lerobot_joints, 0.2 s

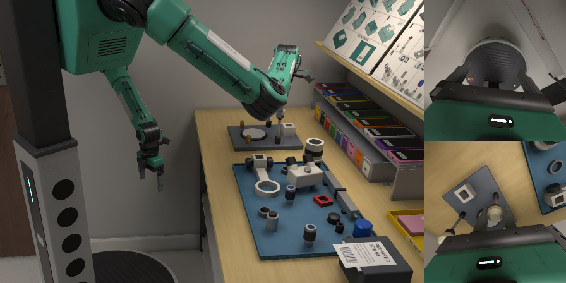R joints 41 32 -44 83 49 -97 89, 628 -264 941, -1 1 -100, -84 -54 1, 33. L joints 38 18 -115 87 33 -59 99, 267 47 652, 0 0 -100, 0 -100 0, 110. Torso joints 811. Base. Camera -518 -1132 1494, 62 66 -43, 73 -68 2
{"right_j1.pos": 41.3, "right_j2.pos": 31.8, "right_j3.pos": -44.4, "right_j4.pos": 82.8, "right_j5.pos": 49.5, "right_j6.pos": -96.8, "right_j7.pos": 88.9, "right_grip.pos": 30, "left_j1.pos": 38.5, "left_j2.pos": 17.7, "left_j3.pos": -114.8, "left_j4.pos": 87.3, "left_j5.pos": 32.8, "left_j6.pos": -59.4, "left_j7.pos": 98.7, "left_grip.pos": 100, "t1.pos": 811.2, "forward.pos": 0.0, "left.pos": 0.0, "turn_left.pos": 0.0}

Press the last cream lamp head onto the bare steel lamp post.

{"right_j1.pos": 40.3, "right_j2.pos": 31.3, "right_j3.pos": -45.0, "right_j4.pos": 80.9, "right_j5.pos": 49.0, "right_j6.pos": -95.0, "right_j7.pos": 88.2, "right_grip.pos": 21, "left_j1.pos": 38.7, "left_j2.pos": 17.7, "left_j3.pos": -114.7, "left_j4.pos": 87.5, "left_j5.pos": 33.2, "left_j6.pos": -59.5, "left_j7.pos": 98.5, "left_grip.pos": 100, "t1.pos": 809.7, "forward.pos": 0.1, "left.pos": 0.1, "turn_left.pos": 0.0}
